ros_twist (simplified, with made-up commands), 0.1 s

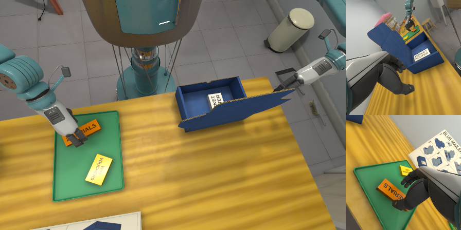R 435 -293 868, 2 1 -100, 95 32 2, 52, tips 15 13 124, 21 80 125, 4 80 125. L 453 406 963, 6 -16 -99, -34 93 -17, 52, tips 15 -13 124, 21 -80 125, 4 -80 126. Base. Camera 620 -91 1449, -28 19 -94, 23 97 12

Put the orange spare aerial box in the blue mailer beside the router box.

right_twist: {linear: {x: 0.000, y: 0.001, z: -0.076}, angular: {x: 0.00, y: 0.00, z: 0.00}}
right_gripper: {position: 0.052}
right_thumb: {thumb_x: 0.000, thumb_y: 0.000, thumb_z: 0.000}
right_index: {index_x: 0.000, index_y: 0.000, index_z: 0.000}
right_middle: {middle_x: 0.000, middle_y: 0.000, middle_z: 0.000}
left_twist: {linear: {x: 0.000, y: 0.000, z: 0.000}, angular: {x: 0.00, y: 0.00, z: 0.00}}
left_gripper: {position: 0.052}
left_thumb: {thumb_x: 0.000, thumb_y: 0.000, thumb_z: 0.000}
left_index: {index_x: 0.000, index_y: 0.000, index_z: 0.000}
left_middle: {middle_x: 0.000, middle_y: 0.000, middle_z: 0.000}
cmd_vel: {linear: {x: 0.000, y: 0.000}, angular: {z: 0.00}}
